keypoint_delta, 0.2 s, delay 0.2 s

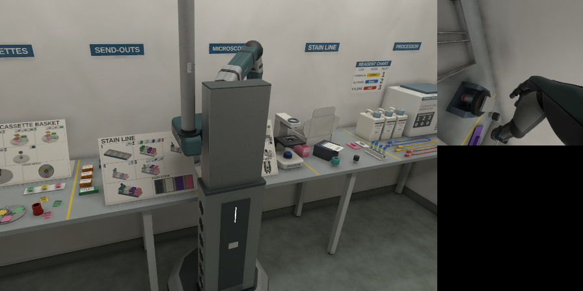R 317 670 1652, 71 67 20, -27 0 96, 51, tips 15 2 124, 15 91 125, 5 46 85. Base. Camera 796, 1 43 90, 100 -3 0

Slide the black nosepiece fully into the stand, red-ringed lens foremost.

R500500500501500495499500505t500500500i500500500m500511514
